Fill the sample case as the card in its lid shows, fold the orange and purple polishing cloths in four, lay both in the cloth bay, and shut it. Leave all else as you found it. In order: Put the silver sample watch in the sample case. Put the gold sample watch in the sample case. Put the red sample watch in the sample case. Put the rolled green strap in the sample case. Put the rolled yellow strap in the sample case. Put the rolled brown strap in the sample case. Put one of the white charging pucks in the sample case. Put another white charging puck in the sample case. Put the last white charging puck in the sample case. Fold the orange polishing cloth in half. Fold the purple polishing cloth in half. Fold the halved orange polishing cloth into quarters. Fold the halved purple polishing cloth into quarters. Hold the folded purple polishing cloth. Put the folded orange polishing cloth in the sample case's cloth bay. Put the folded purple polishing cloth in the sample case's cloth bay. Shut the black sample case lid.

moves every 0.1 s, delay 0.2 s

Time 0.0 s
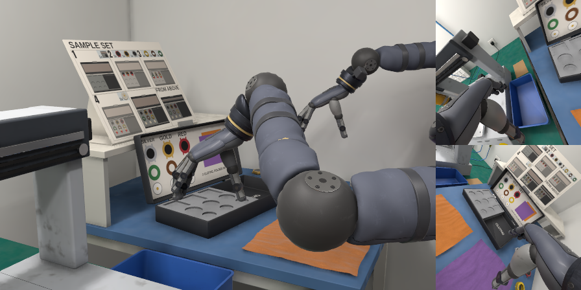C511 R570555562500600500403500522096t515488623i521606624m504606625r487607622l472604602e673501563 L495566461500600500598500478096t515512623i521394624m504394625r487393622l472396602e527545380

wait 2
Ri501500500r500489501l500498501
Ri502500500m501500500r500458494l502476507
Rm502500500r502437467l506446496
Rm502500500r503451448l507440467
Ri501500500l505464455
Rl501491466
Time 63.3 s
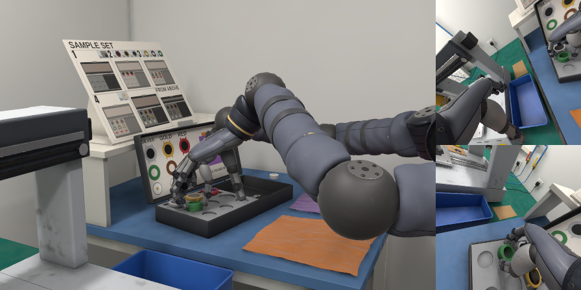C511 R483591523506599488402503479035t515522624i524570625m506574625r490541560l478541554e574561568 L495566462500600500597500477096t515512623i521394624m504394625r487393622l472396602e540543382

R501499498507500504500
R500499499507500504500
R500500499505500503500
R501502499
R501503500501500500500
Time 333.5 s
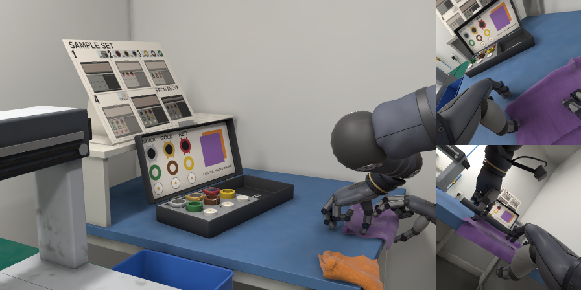C511 R606610528432565535443424530064t515508624i524586625m506586625r490540566l479539560e716581461 L576603512500599515588507454057t515488624i523417625m506417626r490459566l478461560e555534428

R499504500
R500502500 Lt500501500
R501501500
R502501499 L501500499
R503500498 L502500499
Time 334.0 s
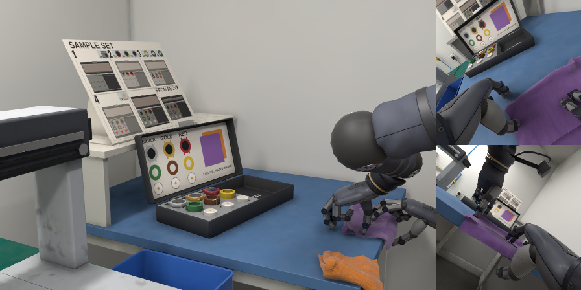C511 R606611528432564535443424530064t515508624i524586625m506586625r490540566l479539560e714581460 L576603512500599515588507454057t515489624i523417625m506417626r490459566l478461560e555534428

R504499498 L502501499t500501500
R505500498 L503501499
R506500497 L503500498t500502500
R507500496 L504500498
R508500496 L504500498
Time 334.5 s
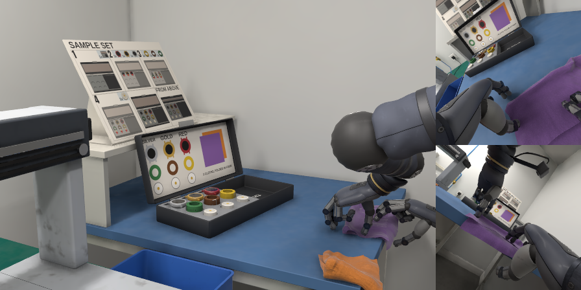C511 R608611527432565535443424530064t515508624i524586625m506586625r490540566l479539560e716581458 L578603511501599515588507454057t515489624i523417625m506417626r490459566l478461560e555534428

R507500497 L504500498
R506500497 L504501498
R506500497 L503501498
R505500497 L503500499
R504500498 L502500499
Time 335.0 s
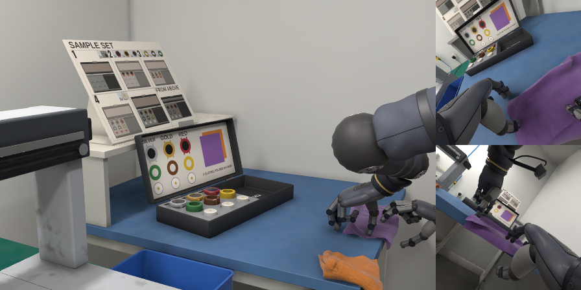C511 R612612525432565535443424530064t515508624i524586625m506586625r490540566l479539560e718579455 L579603510500599515588507454057t515489624i523417625m506417626r490459566l478461560e555535428

Lt499502500
R501500499
hold
hold
hold
R500498500 L500496500t500498500i500502500m500502499
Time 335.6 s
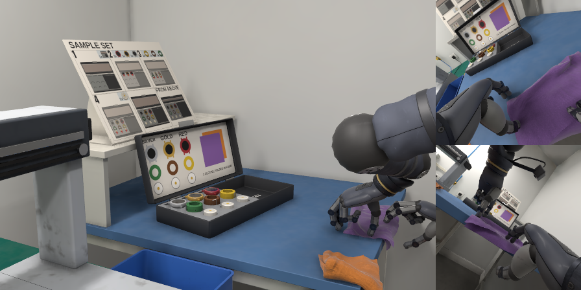C511 R613612525432565535443424530064t515508624i524586625m506586625r490540566l479539560e719579455 L580603510500599515588507454058t515490624i523417625m506417626r490459566l478461560e555535428

R499496501 L500492500t500492500i500504500m500504499r500500499l501500498e497494501
R497495503 L499489500t500498500i500501500m500501500r500501500l501500500e497492502
R494495505 L499489500t500493500i500504500m500504500r500500499l500500499
R492496507 L500490503499499499500t500498500i500501500m500501500r500500501l500500501
R491499508 L500491505498499499500t500493499i500504500m500503499r500500499l500500499
R492502508 L500490509497499499500t500501500i500501500m500501500r500500501l500500501
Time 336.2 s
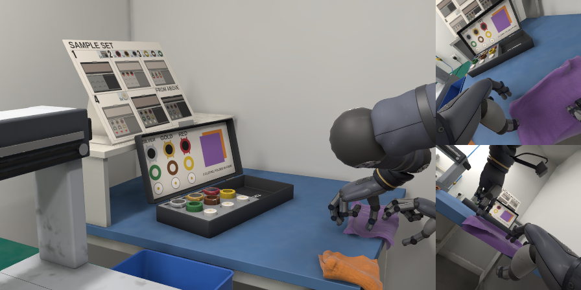C511 R611609526432565535443424530064t515508624i524586625m506586625r490540566l479539560e719580458 L580598510500599515588507454048t515484625i523421625m506421625r490460565l479461559e554532429

R493504506 L500490513497499499500t500501500m500500501
R496505504 L501491516497498498500i500501500m500501500
R498505502 L503493517497498498500i501500500m499500500
R499504501 L503495517497498498500t500495500i500502500m500502500r500500499l500500499
R500503500 L503498517497499499500t500499500m500502500r499500500l501500500
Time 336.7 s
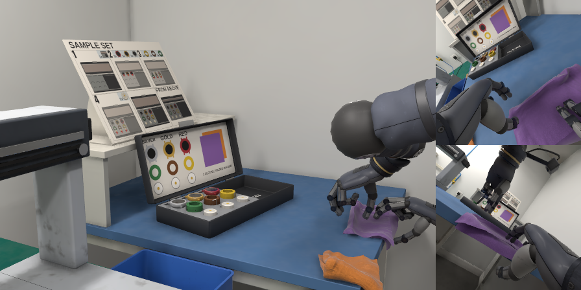C511 R608611529432565535443424530064t515508624i524586625m506586625r490540566l479539560e716581461 L580594516503599510590502456046t515483624i523423625m506422625r490460566l479461560e557530435

L503499516497499499500t500496500i500503500r500500499e511496517
R502500499 L504499516497498499500t500501500i500501500m500502500r500500501e512496517
R503500498 L504500516497498498500e513498516
R504500498 L505501515497498498500t500501500m500499500
R504500498 L505500514498498499500m500501500
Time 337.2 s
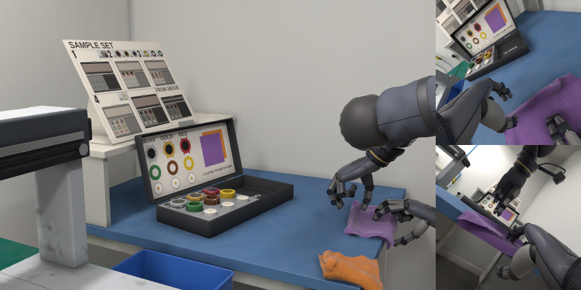C511 R608612529432565535443424530064t515508624i524587625m506587625r490540566l479539560e716581460 L582593525505600504591497459040t515480624i524426625m506425625r490460566l479461560e564529444

R505500497 L505501514498498499500m500501500
R506500497 L505501514498498499500t500495500i500502500m500503500r500500499l500500499
R506500497 L505501514498498499500t500499500i500499500m501500500l499500500
R506500497 L505501513498498499500t500495500i500503500m500502500l500500499
R505500497 L505501511498499499500t500501500i500501500m500501500l500500501
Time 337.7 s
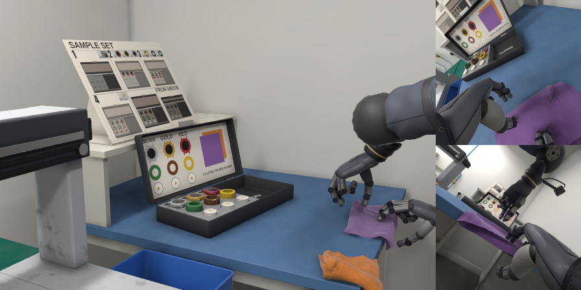C511 R611612528432565535443424530064t515508624i524587625m506587625r490540566l479539560e718580458 L585593532508600500592493463038t515479624i524426625m506427625r490460566l479461559e571529451

R505500497 L504501510498499499500l501500500
R504500497 L504501508498499499500m500499500
R503500498 L503500505
R502500499
hold
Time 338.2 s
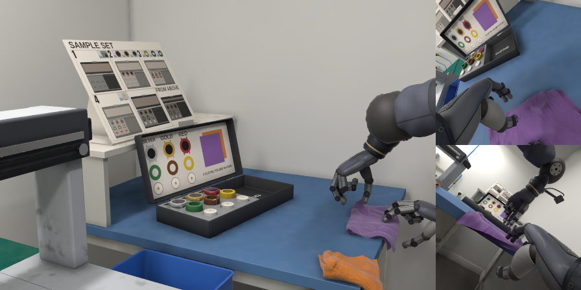C511 R613612526432565535443424530064t515508624i524587625m506587625r490540566l479539560e719580456 L587594538510599496593489465037t515479624i524427625m506427625r490460566l479461559e578528456

hold
hold
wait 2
R500498500
R500496500
R499494499501500501500
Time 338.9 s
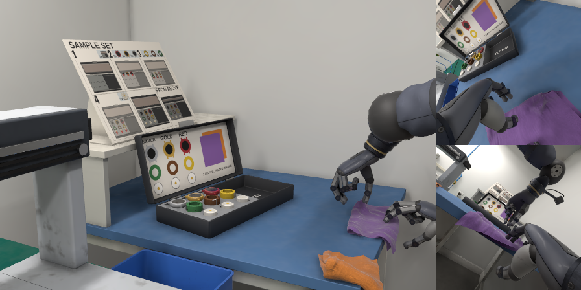C511 R613612526432565535443424530064t515508624i524587625m506587625r490540566l479539560e720580456 L587594538510599496593490465038t515479624i524427625m506427625r490460566l479461559e578528456

R497494499501500502500t500501500
R493494500501500503500i500499500m500499500
R490495501502500504500
R489498502503500504500t500505500i499497500m500497500r500500499l500500499
R488499502502500504500t500502500i500497500m500497500r499500500
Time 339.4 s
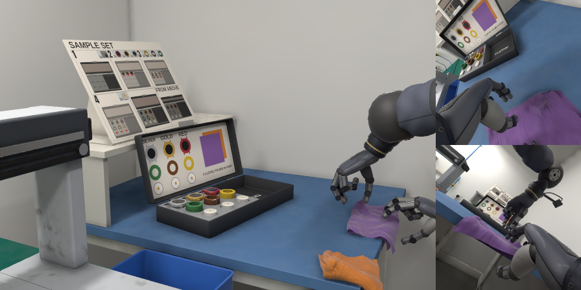C511 R611609526429561536446421528063t515508624i524586625m506586625r490540566l479539560e717580455 L587594538510599496593490465038t515479624i524427625m506427625r490460566l479461559e578528456

R490499502t500505500i500497500
R492497502t500501500i500497500m500497500e496501505 L500500500
R496496501t500504500e501500505
R500496500t500502500i500497500m500497500r501500500e504500502
R503495498t500503500e506499500
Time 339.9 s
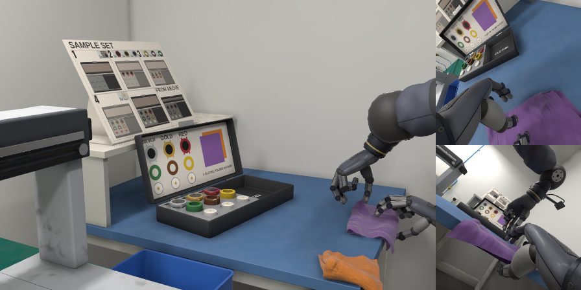C511 R606608528427558537449418527054t515513625i524581625m506582625r489540566l479539559e712581455 L587594538510599496593490465038t515479624i524427625m506427625r490460566l479461559e578528456

R504495497t500508499i500495500m500495499r500501498l500501498e507499499
R504495498t500501500i500499500m500499500r499500500l500500501e506499499
R504496498t500505500i500496500m500496500r500500499l501500500e506499499
R504495498t500501500r500500501l500500501e506498499
R504495498t500502500i500498500m500498500e505498499
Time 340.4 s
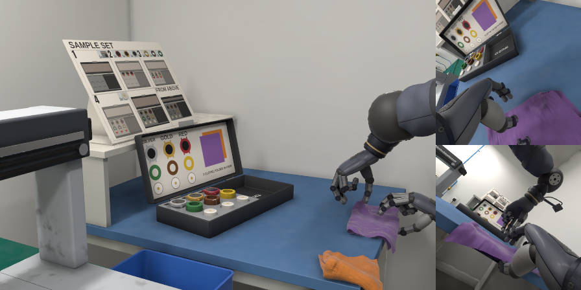C511 R608605527427558537449418527044t515518624i524577625m506578625r490540565l479539559e715580455 L587594538510599496593490465038t515479624i524427625m506427625r490460566l479461559e578528456

R504496498t500508499i500496500m500496499r500500499l500500499e505499499
R503497499t500504500i500495500m500495500r500500501l501500500e504499499
R502498499t500503500i500495500r500500501e503499499
R502499499t500502500i500495500m500496500l500500501e502499499
Ri500495500m500495500e501500499
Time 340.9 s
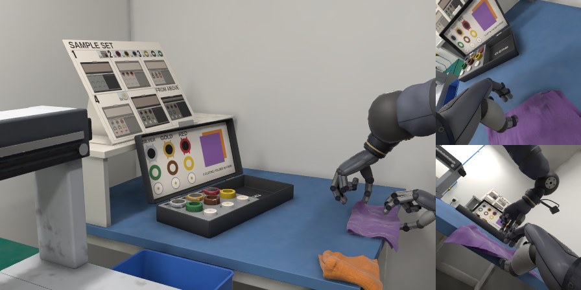C511 R610603526427558537449418527031t515525624i524571625m506571625r490540566l479539559e717580454 L587594538510599496593490465038t515479624i524427625m506427625r490460566l479461559e578528456

R501500500t500503500i500496500
Rm500496500
Ri500498500m500499500
Rt500507499i499495499m500497499r500500498l501500498
R500500499t500501500i500499500m500499500r500500499l501500500
Rt500506498i500497499m500496499r500500499l500500499
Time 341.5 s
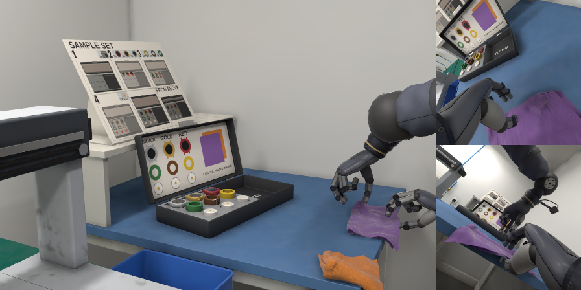C511 R610603526427558537449418527022t516528624i524564625m506565625r490540566l478539560e717580454 L587594538510599496593490465038t515479624i524427625m506427625r490460566l479461559e578528456

Rt499498501i500502501m500501501r500500501l500500501
hold
hold
Rt500499500i500501500
hold
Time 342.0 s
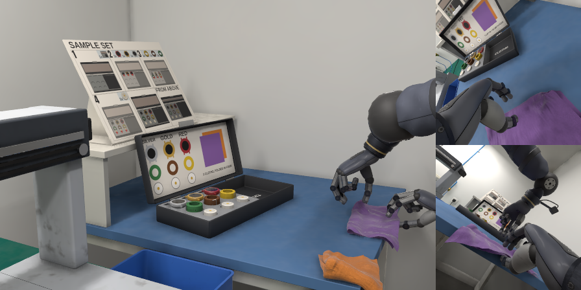C511 R610603525427558537449418527020t515529624i523564626m506565626r490540566l479539560e717580454 L587594538510599496593490465038t515479624i524427625m506427625r490460566l479461559e578528456

Rt500505500i500494500m500495500
hold
Rt500505500i500493500m500494500
Rt500505500i500493500m500494500
Rt500505500i500493500m500494500
Rt500505500i500493499m500494500
Rt500505500i500492498m500494500
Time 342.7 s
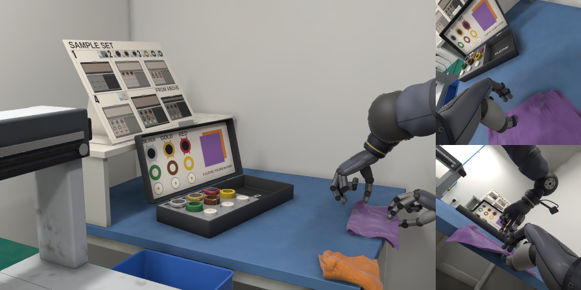C511 R610603525427558537449418527005t515536625i524555626m506557626r490540566l479539560e717580454 L587594538510599496593490465038t515479624i524427625m506427625r490460566l479461559e578528456

Rt500505499m500494499
Rt500508499m500493499
Rt501508498m500496498
Rt502515495i498494498m499493496r500500498l500500498
Rt502522492i496491496m498489494r500500497
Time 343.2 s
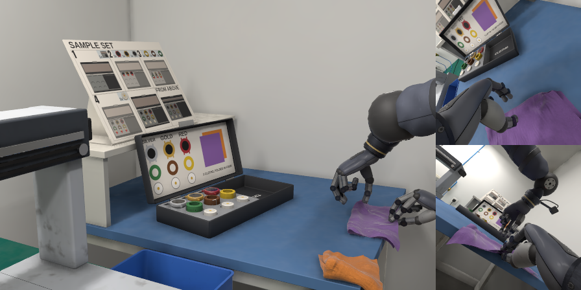C511 R610603525427558537449418527000t514538626i525549625m507551627r490540566l479539560e717580454 L587594538510599496593490465038t515479624i524427625m506427625r490460566l479461559e578528456

Rt503523492i496490496r500500497l501500497
Rm499489494r500500497
Rt504521492r500500497l501501498
Rr500500497l501501498
Rr500500497l500500498
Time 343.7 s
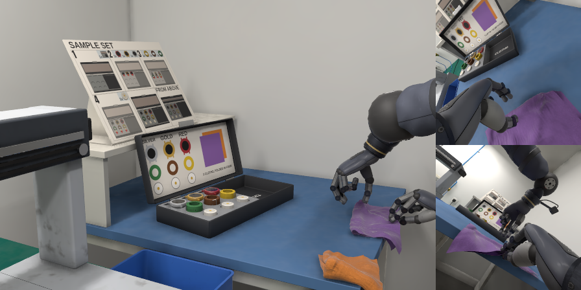C511 R610603525427558537449418527000t512540625i524548625m504552627r490540562l479540556e717580454 L587594538510599496593490465038t515479624i524427625m506427625r490460566l479461559e578528456

Rl500500498
Rr500501497l500500498
Rl500501498
R500500500501500501500 L500501499t500499500i500501500m500501500
Rr499501499l500501499 L500504499
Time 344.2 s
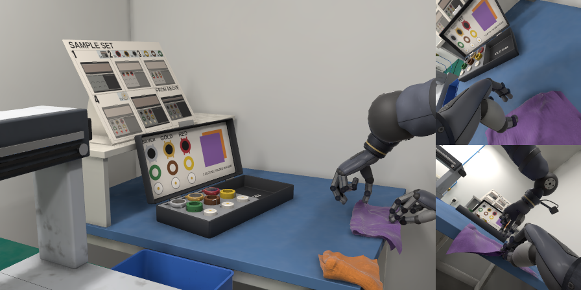C511 R610603525427558537449418527000t512540625i524548625m504551627r490541557l479540552e717580454 L587594538510599496593490465038t515479624i524427625m506427625r490460566l479461559e578528456

R500500500501501502500l500501499 L499506499501500501500t500498500
R500500500501500502500r500501499 L499507499501500502500t501492499i500503500m500503500r500500499l500500499
R501500499501500502500r500502499e497500497 L499508498501500502500t500498500i500501500m500501500r500500501l500500501
R501500500502500503500e497500498 L500509498501500502500t500494499i500503500m500503499r500500499l500500499
R500501500502500503500e496500498 L500509498501500502500t500501500i500501500m500501500r500500501l500500501
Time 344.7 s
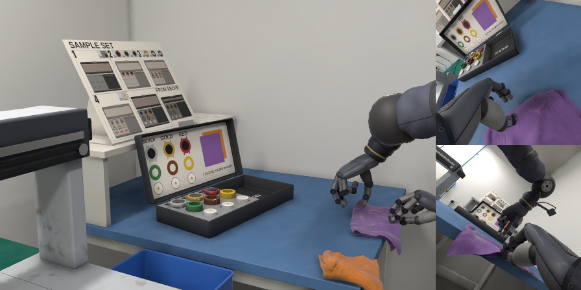C511 R610603525426555538452416525000t512540625i524548625m504551627r490542556l478542551e715580451 L587597537508600497593492465030t515474624i524430625m506429625r490460565l479461559e578530455

R500500500501500503500e497500499 L501509499500500502500t500495499i500503499m500503499r500500499l500500499
R500500500501500503500e498500499 L500509499500500502500t500501500i500501500m500500501r500500501l500500501
R500500500501500503500e498501500 L501509499t500503501i500500501m500500501e504510498
R500500500501500502500e499501501 L500508500501500501500i500499501e504512497
R500500500502500502500e500500502 L501507500e505510497
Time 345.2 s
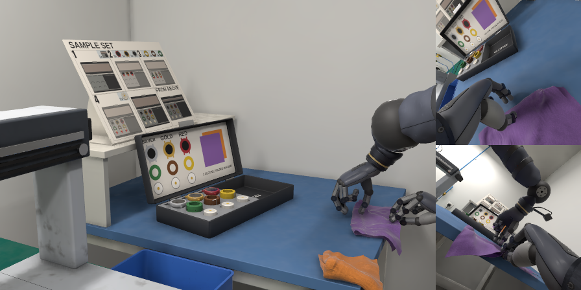C511 R610603525423549540456413523000t512540625i524548625m504551627r490543556l478542551e713580451 L587602537504600498593495465027t515473624i524432625m506430625r490460566l479461560e580533455

Re500500502 L500504500e504506499
R500500500500500501500
L500502499
R500500500
hold
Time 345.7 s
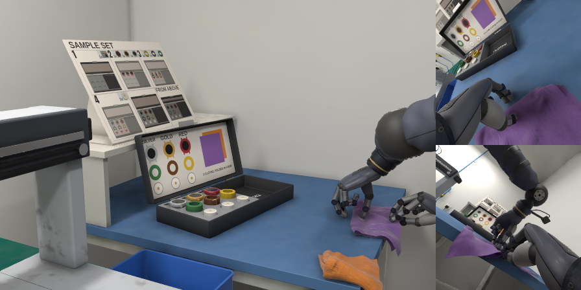C511 R610603525422547540458412522000t512540625i524548625m504551627r490543556l478542551e713580451 L587603537504600499593496465030t515476625i524431626m506431626r490460566l479461560e581536454

Lm500501500
hold
Lt500496499i500502499m500502499
L501502499t500491498i500504499m500504499r500500498l500500498
L503502499t501487497i499507498m500505498r500500497l501500497
L504501498t501485496i499508498m500506498r500500497
L504501499499500499500t501492498i499505499r500500497l501499497
L502500499t500494498i500504499m500504499r500500497
Lt500495499i500504500m500503500r500500497l500500498
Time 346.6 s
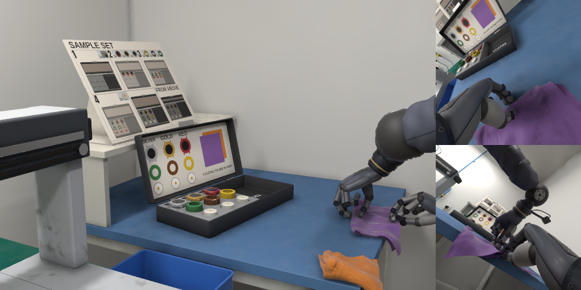C511 R610603526422547540458412522000t512540625i524548625m504551627r490543556l478542551e713580451 L588604536504600499594496465007t516460621i523439623m506438623r490460563l479461557e581536454

Lm500503500r500500497l500500498
L500500500501500501500t500496499i500503500m500503500l500500498
L501499500502500503500t500497500i500503500r500499497l500499498
L502499499502500506500t500495499i499504499m500503499l500499498
L503499499503500509500t500496499e506507499
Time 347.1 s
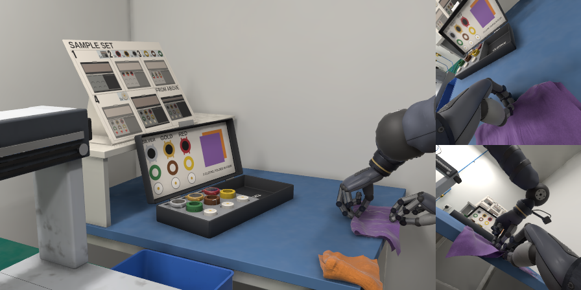C511 R610603525422547540458412522000t512540625i524548625m504551627r490543556l478542551e713580451 L589604536503600499594496465000t516456620i523442624m506442623r490460559l479460553e581537454

L503499499504500511500t500499500i500503499m500502500r500499499l500499499
L503499499504500511500t500502501i500502500m500501501l500499499e508510499
L502499499504500511500t499504502i500501501m500500501r499498499
L502499499503500509500r499499500l500500501e508510499
L502499500502500506500t499503501r500500502l501501502
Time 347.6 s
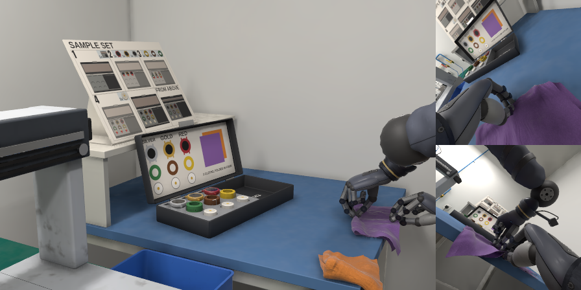C511 R610603526422547540458412522000t512540625i524548625m504551627r490543556l478542551e713580451 L589603536486599505593515465000t516458622i523443624m507443624r490458557l478458551e585541454

Lt499507501i501496500m500497501r500502506l501502505
hold
Lt500505501l500501503
Lr500500502l500500502
Lr500500502
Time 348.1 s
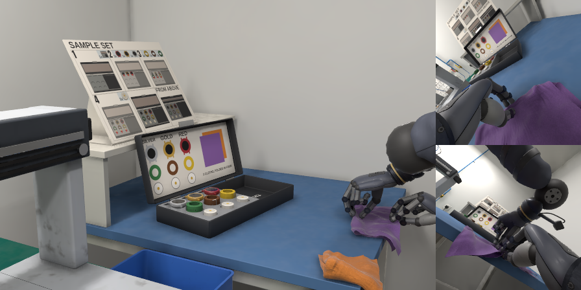C511 R610603526422547540458412522000t512540625i524548625m504551627r490543556l478542551e714580451 L590603536479597508591522466010t515465624i524440625m507440625r490460562l479460556e586542453

Lt500502501r500500502l500500502
L500500500500500499500t500503501r500500502
L500500500499500496500r500500502
L499501500498500494500l501500501
L499501499497500492500
L500501499497500492500
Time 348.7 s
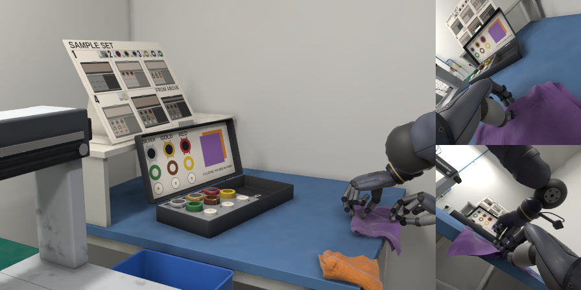C511 R610603525422547540458412522000t512540625i524548625m504551627r490543556l478542551e713580451 L590603536483598507592519466012t515467624i524439625m507440625r490460566l478460559e585542453

L501501500497500492500
L501501500498500494500t500495500i500504500m500505500
hold
L501500499t500494500i500504500m500505500
L501500499t500495500i500504500m500505500
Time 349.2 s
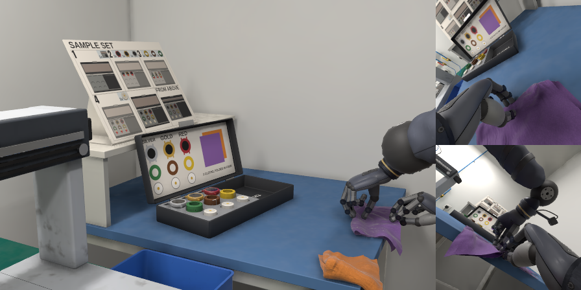C511 R610603526422547540458412522000t512540625i524548625m504551627r490543556l478542551e713580451 L590603536495600502594505465008t515465625i524441625m507442625r490460566l479461559e584542452

Lt500495500i500504500m500505500
Lt500494500i500505500m500506500
Lt500493499i499506499m500506499
Lt500492499i499507499m499506499
Lt500497498m499503498
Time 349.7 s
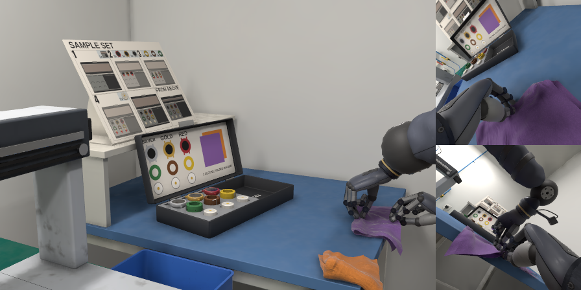C511 R610603525422547540458412522000t512540625i524548625m504551627r490543556l478542551e713580451 L590603535495600502594505465000t515460626i525446626m507447627r490460566l479461559e584542452

Lt500493498i499504499m499507498
Lt501485495i498506498m499510496r500500498l500500499
Lt502478493i498508497m499513494r500500497l500500497
Lt502475492i498508497m498513493r500500497
Lt501476491r500500497l501500498
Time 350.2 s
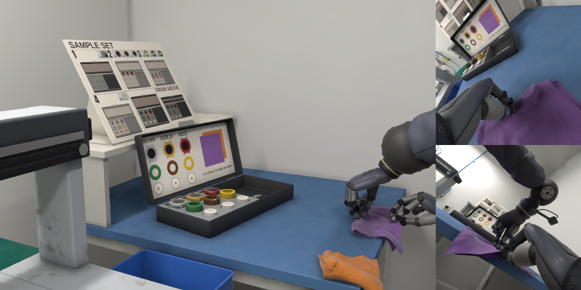C511 R610603525422547540458412522000t512540625i524548625m504551627r490543556l478542551e713580451 L590603535495600502594505465000t515460626i523452625m507449628r490460565l479460559e584542452

Lt501476491i497508497r500500497l501499498
Lr500500497l501499498
Lr500500497l500500498
Lr500499497l500500498
Ll500500498
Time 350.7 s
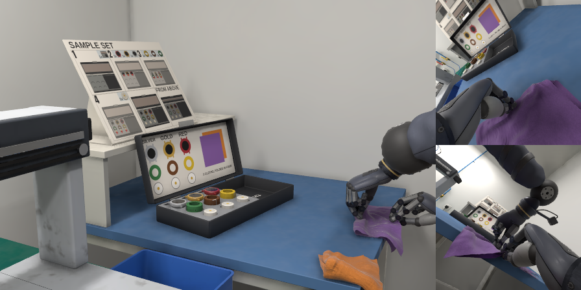C511 R610603526422547540458412522000t512540625i524548625m504551627r490543556l478542551e714580451 L590603535495600502594505465000t514452624i525452625m503456624r490460560l479460555e584542452

Lr500499498l500499498
Lr500499498
Ll500499499
L500497500r499499499l500499499
L500494500t502484494i496508497m502505497
L500491499499500498500t501496498i499500500m503497500r500500502l500500501
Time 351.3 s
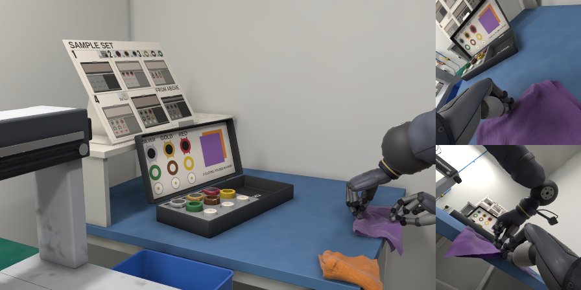C511 R610603525422547540458412522000t512540625i524548625m504551627r490543556l478542551e714580451 L590603535495600502594505465000t514452624i525452625m503456624r490458556l478458551e584542452

L501491499498500496500t501515501i500485501m503481502r500502507l501501503
L501491499498500496500t500529501i500477500m501472502r500502508l501502505
L501492500499500497500t499528501i499478499m501476502r500501506l501502506
Lt499518499i499486499m500485499
Lm500494499r500500502l500501503
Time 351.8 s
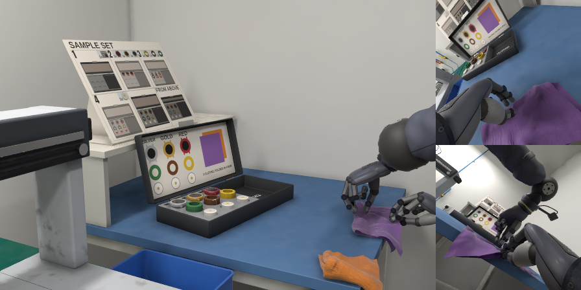C511 R610603526422547540458412522000t512540625i524548625m504551627r490543556l478542551e713580451 L591598535500600500594500465030t515475625i525430626m506430626r490460564l479460556e582540452

hold
Lm500499500
hold
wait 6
L497500501t500495500i500505500m500505500
L494501502
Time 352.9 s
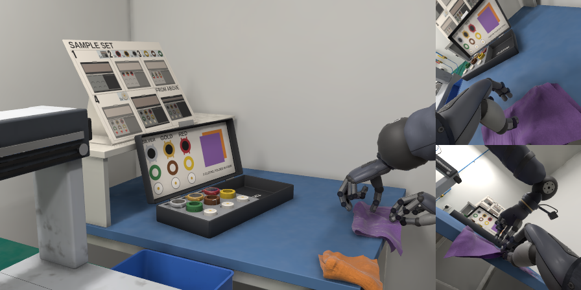C511 R610603526422547540458412522000t512540625i524548625m504551627r490543556l478542551e713580451 L591598535500600500594500465043t515482624i524424625m506424625r490460566l479461559e582540452

L492503503i500505500m500505500
L492504503500500501500t500497500i500505500m500505500
L493504503t500497500
L496505502t500497500
L498507501500500501500t500499500
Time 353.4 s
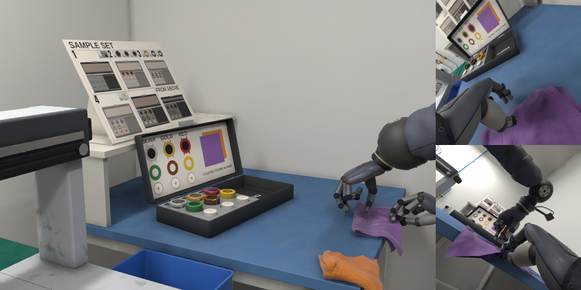C511 R610603526422547540458412522000t512540625i524548625m504551627r490543556l478542551e713580451 L587600537500600500594500465029t515476624i524432625m506432625r490460566l479461559e582540453

L499507500t500494499i499504499m500503499r500500499l500500499
L499507500t500499500i500501500m500501500r500499500l501500500
L499507500t500493499i500504499m500503499r500500498l500500499
Lt500501501i500498501m500499501r500500501l500500501
L501501499r500500501
